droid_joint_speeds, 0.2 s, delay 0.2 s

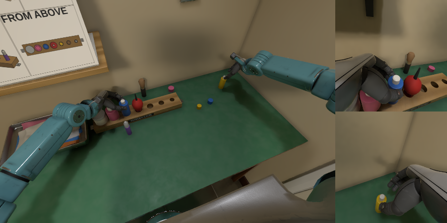R joints 59 61 -70 67 44 -34 92, 611 -523 859, 38 27 -88, 58 -82 0, 43, tips 15 18 124, 21 76 125, 4 76 125. L joints 48 18 -52 72 49 -34 54, 604 7 854, 0 -73 -69, -100 -4 4, 31, tips 17 -21 124, 22 -67 126, 4 -68 125. Torso joints 318. Base. Head -20 53. Camera 135 -26 1365, 57 -21 -80, -34 -94 0

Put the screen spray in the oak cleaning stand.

[0.00, 0.00, 0.00, 0.00, 0.00, 0.00, 0.00, 0.55, 0.000, 0.000, 0.000, 0.000, 0.000, 0.000, 0.000, 0.000, 0.000, 0.00, -0.01, 0.00, -0.02, 0.01, 0.01, -0.02, 0.83, 0.000, 0.000, 0.000, 0.000, 0.000, 0.000, 0.000, 0.000, 0.000, 0.000, 0.000, 0.000, 0.00, 0.00, 0.00]
